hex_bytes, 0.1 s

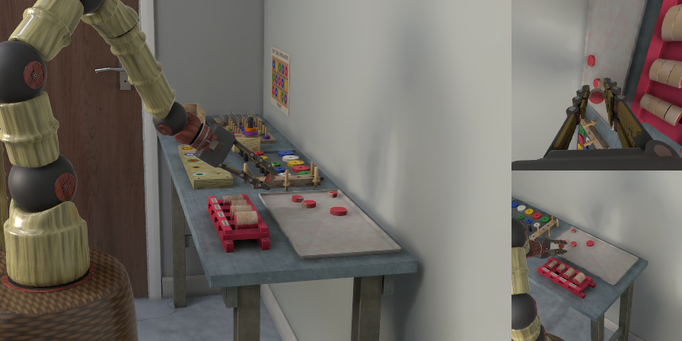R 28 502 1767, 82 55 15, -50 82 -28, 28. Base. Camera 600, 0 27 96, 100 -1 0

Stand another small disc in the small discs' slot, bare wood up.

81C84C7778B586E57BDAD800800800
